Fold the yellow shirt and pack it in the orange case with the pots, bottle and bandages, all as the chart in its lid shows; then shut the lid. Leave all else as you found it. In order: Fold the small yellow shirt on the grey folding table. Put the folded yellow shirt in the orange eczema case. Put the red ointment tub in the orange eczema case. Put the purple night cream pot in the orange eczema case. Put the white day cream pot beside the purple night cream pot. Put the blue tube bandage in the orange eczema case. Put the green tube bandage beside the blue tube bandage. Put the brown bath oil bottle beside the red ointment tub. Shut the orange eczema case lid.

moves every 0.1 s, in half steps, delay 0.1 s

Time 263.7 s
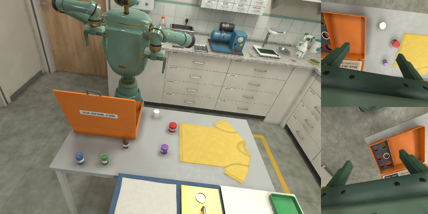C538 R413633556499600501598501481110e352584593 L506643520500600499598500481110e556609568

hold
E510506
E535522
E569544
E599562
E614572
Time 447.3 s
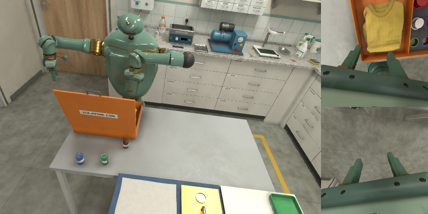C538 R353678528500600500529500404059e325645591 L476679513492598483407499537061e552621521

L524496501502464498500
L524498501502462498500
L524498499502462498500
L522498499500464500500
L516498499500472500500
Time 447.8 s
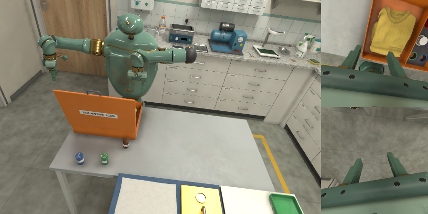C538 R353678528500600500529500404059e325645591 L483678512500598482400499500061e554616525

L510498499502482498500
L506498500
L502500502500498500500
hold
hold
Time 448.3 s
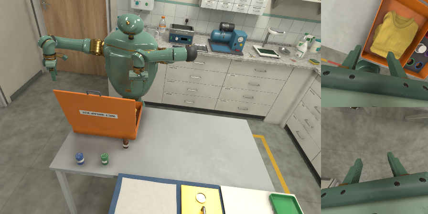C538 R353678528500600500529500404059e325645591 L485678512502599483401500488061e555613526

R504498502500496500500 L512498503
R510498503500490500500 L530498506500498500500
R518498505500482500500 L553500511502496500500
R522496507500478500500 L569500517502496500500
R524496509500476500500 L577498518502494500500
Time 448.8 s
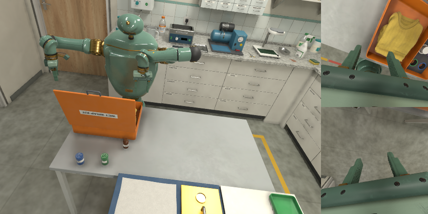C538 R355678528500600500538500408059e325645591 L493678514502599484401500486061e561614529

R524496509500474500500 L577498518502494500500
R524498509500472500500 L575498518504496500500
R524496507500474500500 L577500518504494500500
R522496507500474500500 L577500516502494498500
R522496509500474500500 L577498516502494498500
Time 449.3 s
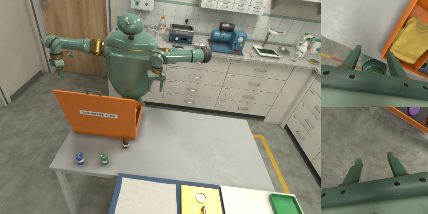C538 R361677530500600500558500418059e325644589 L512678519501599486402499482061e581621543

R524498509500474500500 L577498516504496498500
R524498509500474500500 L577498518504496500500
R524498507500474500500 L577498518502494500500
R522496507500474500500 L579498518502494498500
R522496509500474500500 L579498518504494498500
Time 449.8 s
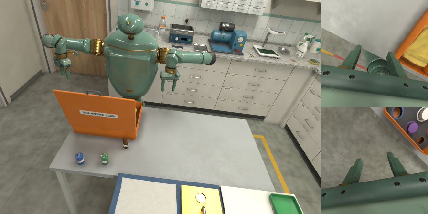C538 R368677532500600500578500437059e326643587 L535678524501599488403499476061e596632562

R524496509500474500500 L577498516504494498500
R524498507500474500500 L577500516504494498500
R522498507500476500500 L575500516
R516498505500482500500 L559498513502496498500
R512498505500488500500 L538498508
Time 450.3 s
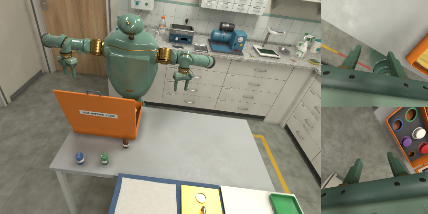C538 R375676534500600500590500457059e326641585 L555678529502600491404499472061e602647580

R506498502500494500500 L520498503
hold
hold
hold
B500498500
B500494500
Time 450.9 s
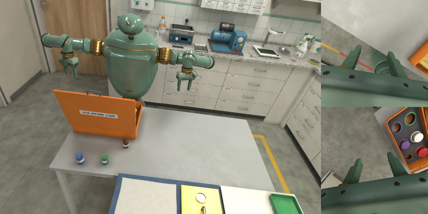C538 R376676534500600500592500461059e326640584 L558678529503600491404500471061e602650584

B500488500
B500481500
B500474500
B500468500
B500463500
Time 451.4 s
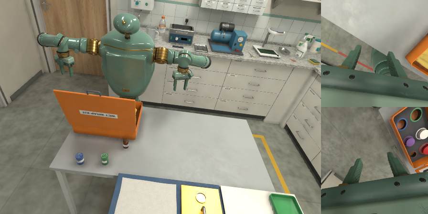C538 R369676535500600500592500461059e318640584 L552678529503600491404500471061e594650584

R498500502 B500458499
B500453499
B500448500
B500445500
B500444499
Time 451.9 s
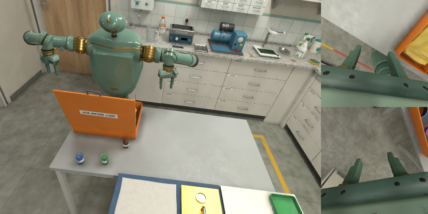C538 R344676536500600500592500460059e294641586 L526678531503600491404500471061e570650585

B500442499
B500440500
B500440500
B500440500
B500442499
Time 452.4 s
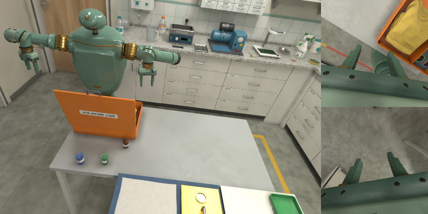C538 R315676538500600500592500460059e262641588 L497678532503600491404500471061e538650586

B499445499
B499447500
B500451500
B500455500
B500460500
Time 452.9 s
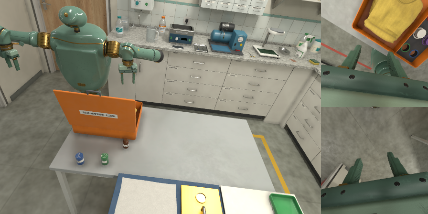C538 R281676540500600500592500460059e232641589 L464678534503600491404500472061e508650588

B500466499
B500472499
B500477500
B500484500
B500491500
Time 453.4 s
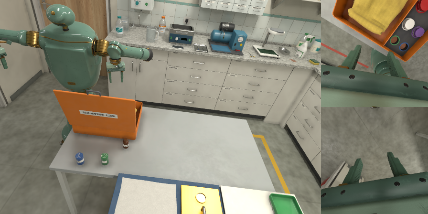C538 R265676541500600500592500460059e215641591 L448678535503600491404500472061e491650589

B500496501
B502496505
B505493510
B507488517
B510482523
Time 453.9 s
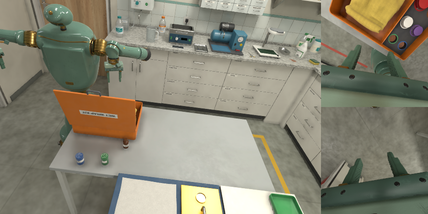C538 R262676539500600500592500461059e211641588 L444678535503600491405500470061e487650590

B513478529
B515474535
B518469541
B520465546
B522462551
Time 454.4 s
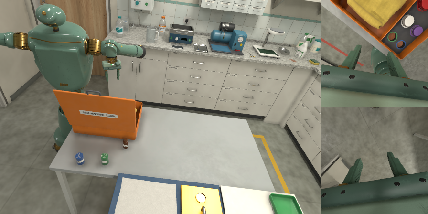C538 R258676522500600500596500473059e203641564 L440678540504600492409500459061e476650599

B525459556
B527455561
B529451565
B531449569
B533447571
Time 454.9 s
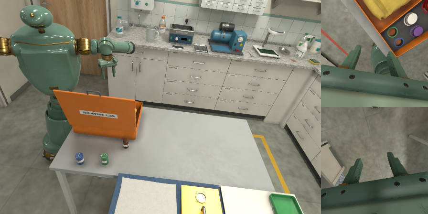C538 R258676490500600500600500494059e195641519 L432678547506600493420500440061e454650613

B534445574
B535444576
B537442579
B537441580
B538440581
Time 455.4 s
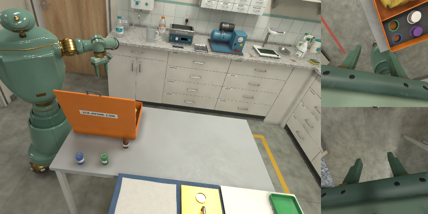C538 R268676450500600500597500522059e200641460 L419678553507600495440500420061e422650623

B537441580
B537441581
B537440581
B537441579
B536443578
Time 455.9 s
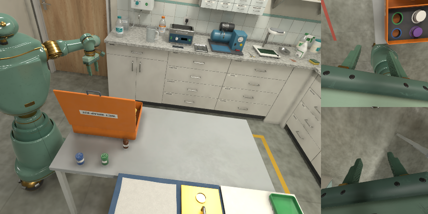C538 R289676415500600500587500548059e223641401 L406678556509600497464500407061e386650623

B534445574
B533446572
B532449569
R500500500 B530451567
B528453563
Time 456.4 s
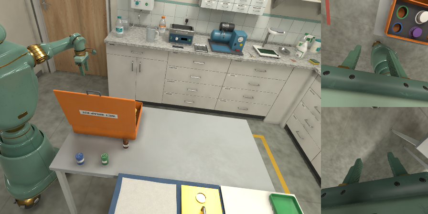C538 R323676384500600500568500573059e260641354 L390678554509600500494500400061e354650614

B526457558
B524461552
B521464548
B518468543
B516472537
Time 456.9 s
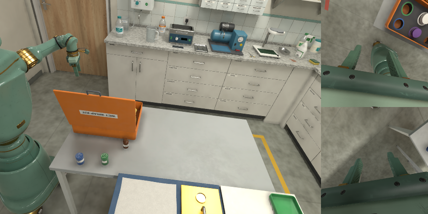C538 R351676370500600500551500586059e295641327 L380678550509600502516500401061e332650601

B514476531
B511481525
B508485519
B505490512
B503495506
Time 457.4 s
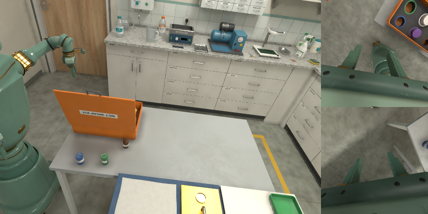C538 R366676365500600500541500591059e316641316 L376678547509600503527500404061e322650592

hold
hold
hold
hold
hold
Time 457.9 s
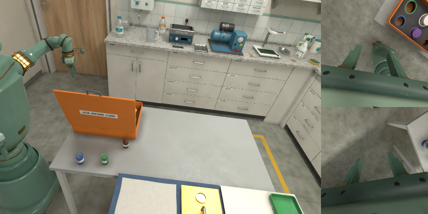C538 R368676364500600500540500591059e318641315 L375678547509600503528500404061e321650591

hold
R502500504500506500500
R506500506502514498500
R511500511502524496500
R515502515502532496500
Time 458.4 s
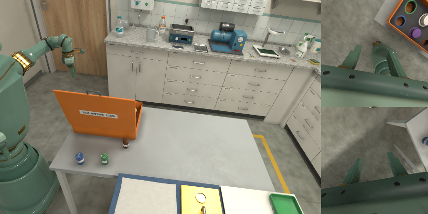C538 R369676365501600501547499588059e319640315 L375678547509600503528500404061e321650591

R515502517504536496500
R517502519504536494500
R517504519504534494500
R517506517504534496500
R517506517504534496500
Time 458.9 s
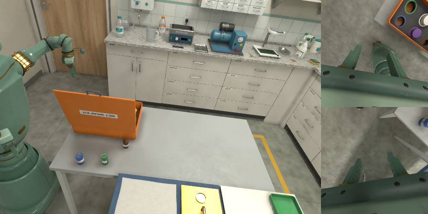C538 R373677370506600502573495568059e323639316 L375678547509600503528500404061e321650591

R517506519504534496500
R519506519504534494500
R519506519504532494500
R519506519504532496500
R517508521504532496500
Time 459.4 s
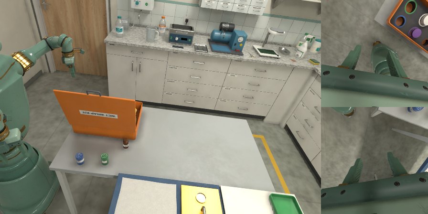C538 R379679375511599502590490541059e329638318 L375678547509600503528500404061e321650591

R519508521504530496500
R517510519504530496500
R519508521504530496500
R519508521504530496500e527492510
R519510521504530496500
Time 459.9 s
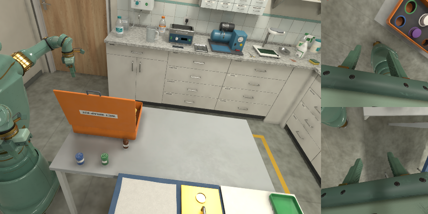C538 R384682381514599501598486513059e336638320 L375678547509600503528500404061e321650591

R519510521504530496500
R519510521504530496500
R519510521504530496500
R519510523504530498500
R521510523504530498500
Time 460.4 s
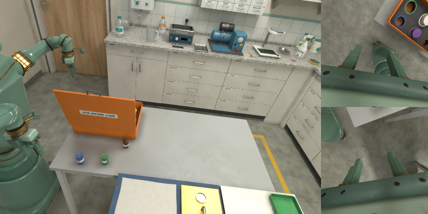C538 R389685386517598499598483487059e344638324 L375678547509600503528500404061e321650591

R521512523506528496500
R521514523508530496500
R520514525508530496500
R522514525508528494500
R524516527508528494500
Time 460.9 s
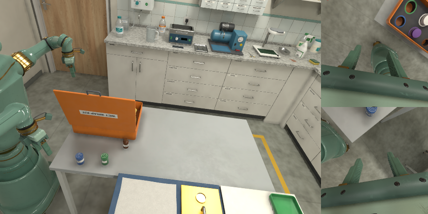C538 R396689393520598499588481456059e352640328 L375678547509600503528500404061e321650591

R524518527510530495500
R524518527512530495500
R524518525512530493500
R524518527512530493500
R524520529512530493500
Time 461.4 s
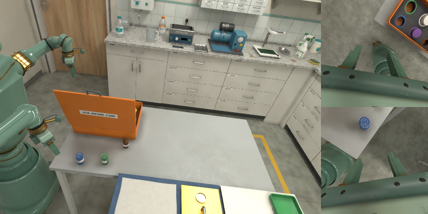C538 R402694400525597501571482431059e358644333 L375678547509600503528500404061e321650591

R524520529512530493500
R524520527514530493500
R526522528513532491500
R526522528513532491500
R526522528514532493500
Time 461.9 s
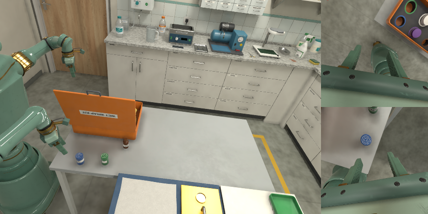C538 R409700408532595504546488412059e364651338 L375678547509600503528500404061e321650591

R526524528515532491500
R528524528515532491500
R526522526513530491500
R519518523512524493500
R511512515508516496500
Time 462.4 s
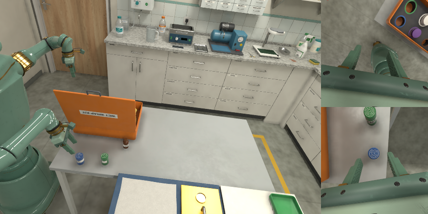C538 R416706415539592505520497402059e369659344 L375678547509600503528500404061e321650591

R504504506504508498500
hold
hold
hold
R500508500
R502516498
